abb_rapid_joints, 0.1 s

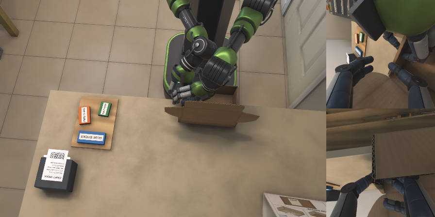R joints -27 1 94 -51 -85 -48, 565 -111 46, 62 2 -79, 1 100 3, 4, tips 0 -11 144, 12 10 144, -12 10 143. L joints -25 26 76 5 -98 -53, 598 -117 120, 15 -71 -69, -14 68 -72, 32, tips 0 25 146, 12 -24 147, -12 -23 146. Torso joints 728. Base. Camera 1063 -115 1193, -37 -5 -93, -10 99 -2
T_ROB_R: MoveAbsJ [-27.0,0.9,93.5,-50.9,-85.1,-47.5], vmax, fine, tool0;
T_ROB_R: g_MoveTo 3.8;
T_ROB_R: Set_thumb [0.0,-11.0,143.7];
T_ROB_R: Set_index [11.5,9.8,144.1];
T_ROB_R: Set_middle [-11.5,9.9,143.4];
T_ROB_L: MoveAbsJ [-24.8,26.2,76.0,5.0,-98.2,-52.5], vmax, fine, tool0;
T_ROB_L: g_MoveTo 31.9;
T_ROB_L: Set_thumb [0.0,25.4,145.6];
T_ROB_L: Set_index [11.5,-23.9,146.9];
T_ROB_L: Set_middle [-11.5,-23.3,146.2];
Set_torso [728.3];
Set_base [0.0,0.0,0.0];

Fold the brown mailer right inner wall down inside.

T_ROB_R: MoveAbsJ [-26.9,0.9,93.3,-50.7,-84.9,-47.4], vmax, fine, tool0;
T_ROB_R: g_MoveTo 0.0;
T_ROB_R: Set_thumb [0.0,-0.4,139.7];
T_ROB_R: Set_index [11.5,-2.4,138.3];
T_ROB_R: Set_middle [-11.5,-6.9,134.9];
T_ROB_L: MoveAbsJ [-24.9,26.4,75.6,5.0,-98.0,-52.5], vmax, fine, tool0;
T_ROB_L: Set_thumb [0.0,26.0,145.7];
T_ROB_L: Set_index [11.5,-23.8,147.0];
T_ROB_L: Set_middle [-11.5,-23.3,146.1];
